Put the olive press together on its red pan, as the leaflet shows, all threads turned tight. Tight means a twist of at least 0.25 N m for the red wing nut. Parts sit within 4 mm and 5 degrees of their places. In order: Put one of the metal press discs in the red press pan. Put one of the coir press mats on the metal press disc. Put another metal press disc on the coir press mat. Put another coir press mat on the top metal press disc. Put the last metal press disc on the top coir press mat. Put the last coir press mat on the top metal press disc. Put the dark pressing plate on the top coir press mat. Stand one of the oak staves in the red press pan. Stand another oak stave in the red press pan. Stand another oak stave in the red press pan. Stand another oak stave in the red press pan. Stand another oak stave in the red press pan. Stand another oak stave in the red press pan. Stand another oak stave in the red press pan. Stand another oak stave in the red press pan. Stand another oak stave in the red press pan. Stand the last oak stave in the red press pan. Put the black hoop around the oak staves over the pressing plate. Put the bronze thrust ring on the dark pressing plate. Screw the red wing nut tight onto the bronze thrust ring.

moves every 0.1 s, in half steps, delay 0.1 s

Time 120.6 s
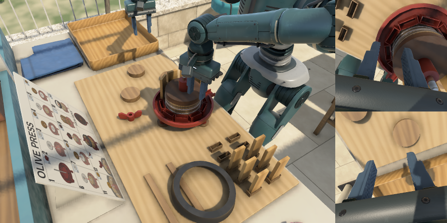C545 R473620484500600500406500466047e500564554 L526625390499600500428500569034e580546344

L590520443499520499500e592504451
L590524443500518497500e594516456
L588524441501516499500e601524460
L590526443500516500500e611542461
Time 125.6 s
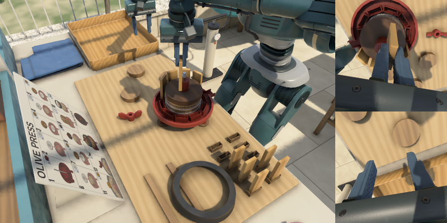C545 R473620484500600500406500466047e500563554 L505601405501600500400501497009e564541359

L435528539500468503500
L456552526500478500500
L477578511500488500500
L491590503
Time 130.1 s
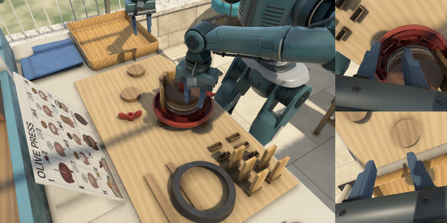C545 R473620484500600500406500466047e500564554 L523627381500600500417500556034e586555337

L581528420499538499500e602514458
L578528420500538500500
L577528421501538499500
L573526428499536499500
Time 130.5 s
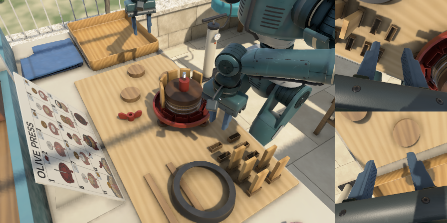C545 R473620484500600500406500466047e500563554 L540633365499600500436499577034e607559330

L556518445499528499500
L537512464499518499500
L519506482
hold
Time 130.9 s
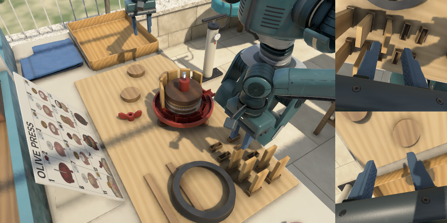C545 R473620484500600500406500466047e500563554 L550636355500600500450500587034e619562329

L500500500500500500500
hold
L499502501
L499510501500502500500
L497522500
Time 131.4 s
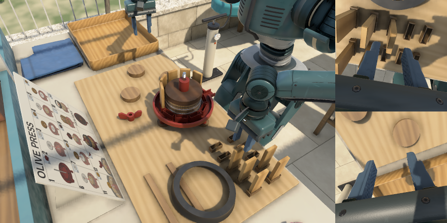C545 R473620484500600500406500466047e500563554 L550637354500600500450500587034e619563329

L499538499500502500500
L500548500500502500500e483508500
L500540500
L499524501
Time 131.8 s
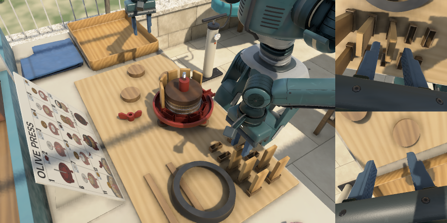C545 R473620484500600500406500466047e500563554 L550645354500600500452500588034e616564329

L500510500
L500504500
hold
L500500500500500500466
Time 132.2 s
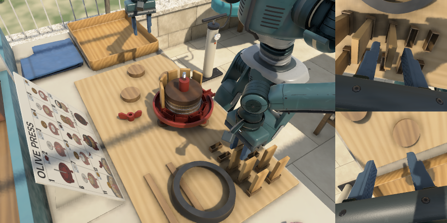C545 R473620484500600500406500466047e500563554 L550647354500600500452500588034e616565329

hold
hold
hold
hold
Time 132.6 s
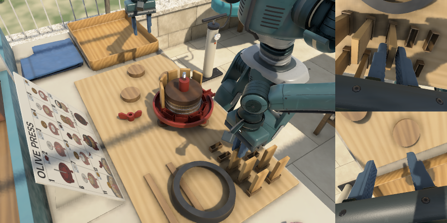C545 R473620484500600500406500466047e500563554 L550647354500600500452500588010e616565329

hold
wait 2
L500488500
L500474503500496500500
L498452516500484500500
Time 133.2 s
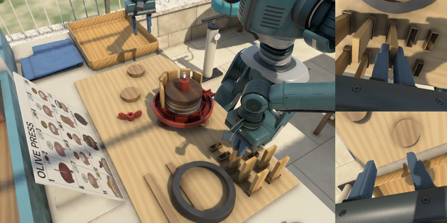C545 R473620484500600500406500466047e500563554 L550644355500600500451500587009e616564329

L496434530500468500500
L494426554500450500500
L491432573500438500500
L489452592500438500500e446462511
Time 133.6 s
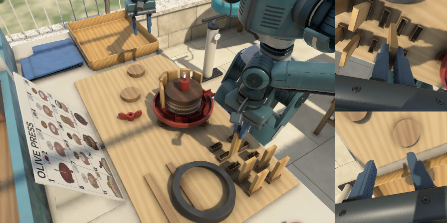C545 R473620484500600500406500466047e500563554 L549630365500600500426500567009e614559329

L488472605500442500500e426462516
L488486613500444500500e412470522
L486492617503444500500e404474530
L488494619503446500500e399472540
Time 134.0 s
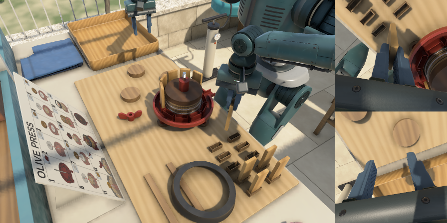C545 R473620484500600500406500466047e500563554 L547626387500600499406500533009e596552334

L489494617501446501500e398468553
L488494616501448501500
L485494610501448501500
L478496592501456501500
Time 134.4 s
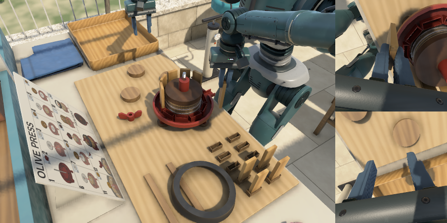C545 R473620484500600500406500466047e500563554 L544625411500600499400500496009e575546346

L468500568501466501500e441468566
L457504534501480499500e464472546
L450506507e480490525
L459506493
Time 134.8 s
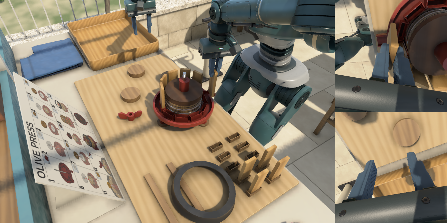C545 R473620485500600500406500466047e500563554 L537626420501600500402501480009e566542357

L473504493
L487502496
hold
hold
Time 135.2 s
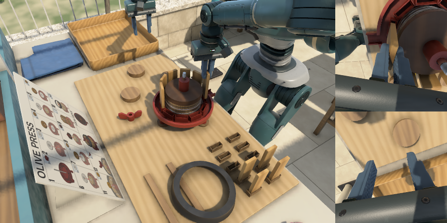C545 R473620484500600500406500466047e500564554 L533626419500600500402500480009e565543357

L500500500
hold
L499504501
L497508500500498500500
L499514499
L499520499
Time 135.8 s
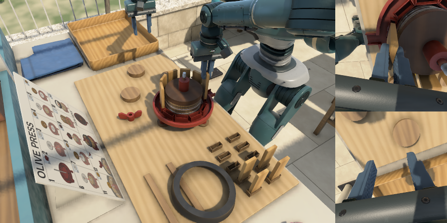C545 R473620484500600500406500466047e500564554 L533627419500600500402500480009e564544357

L499524499
L500526500
L500524500
L500520500
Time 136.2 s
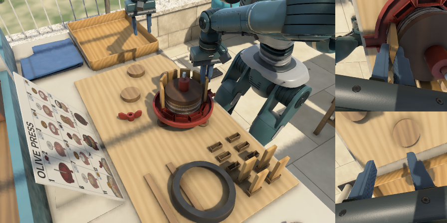C545 R473620484500600500406500466047e500564554 L532633419500600500402500480009e563547357

hold
L500504500
hold
hold
L500502500500500500517
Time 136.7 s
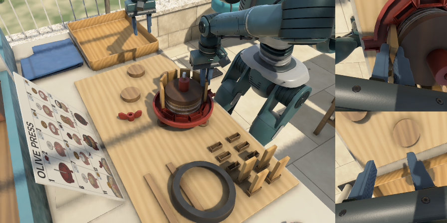C545 R473620484500600500406500466047e500564554 L532634419500600500402500479009e562548357

hold
hold
hold
hold
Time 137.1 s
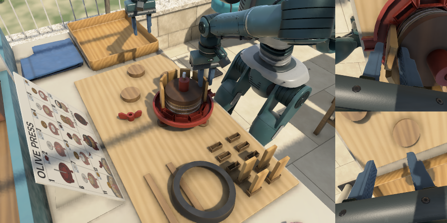C545 R473620484500600500406500466047e500564554 L532635419500600500402500479026e562548357

hold
hold
hold
L500484500
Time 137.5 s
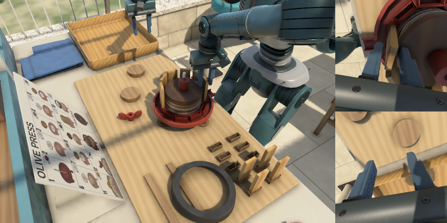C545 R473620484500600500406500466047e500564554 L532635419500600500402500479026e562548357

L501468496500502500500
L511456483500508500500
L524456465500516500508
L540470441500530500500
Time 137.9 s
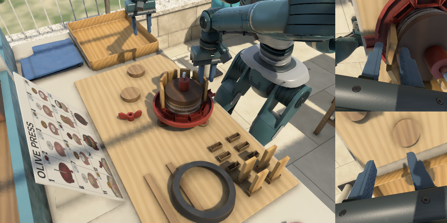C545 R473620484500600500406500466047e500564554 L534628416500600500401500483026e568544354

L552488421500542500500
L557506410500548500500
L559514406500552500500
L560520404499554499500e608526442
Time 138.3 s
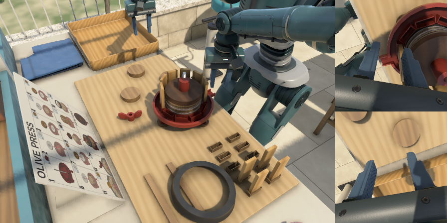C545 R473620484500600500406500466047e500564554 L544626400500600500401499513034e587547339

L562522406499554499500e615526451
L560520407499554499500
L560520407499556499500
L559520406500556500500
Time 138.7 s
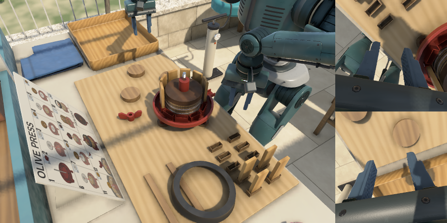C545 R473620484500600500406500466047e500563554 L557630381500600500413500549034e612554331

L559520406500554500500e634564494
L557520410497552500500
L554518418499548499500
L542514437499538499500
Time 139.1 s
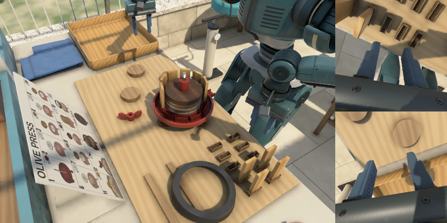C545 R473620484500600500406500466047e500564554 L569634362499600500438499578034e638566331

L527510456499524499500
L513504479499512499500
hold
hold
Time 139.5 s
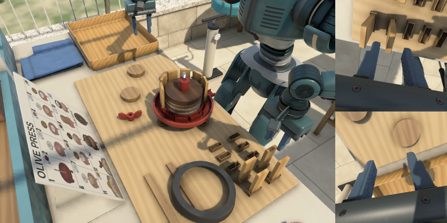C545 R473620484500600500406500466047e500564554 L573636354500600500450500587034e645569333

hold
hold
L497512500
L497526500500502500500
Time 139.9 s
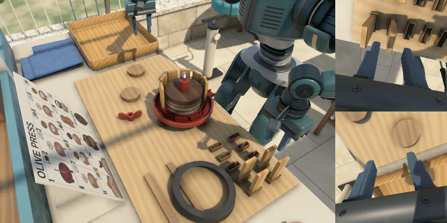C545 R473620484500600500406500466047e500564554 L573637354500600500450500587034e644569333

L499540499
L500548500
L500540500
Re499500499 L500526500e497512500
